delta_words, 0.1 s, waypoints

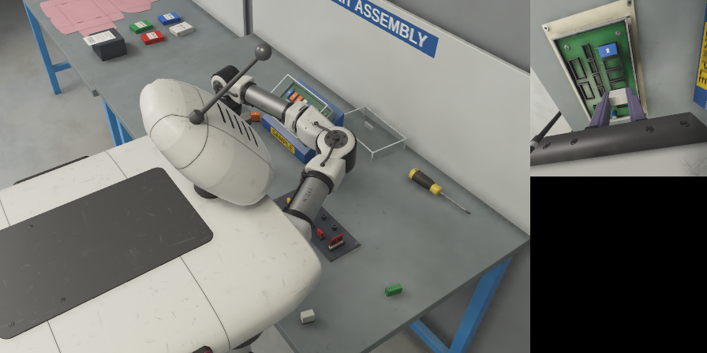R -108 963 1169, 1 100 0, 84 0 54, 27. Base. Camera 1044, -1 68 74, 100 1 0

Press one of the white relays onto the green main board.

R left 2 down 20 tipaway 0 close 27 B499500500
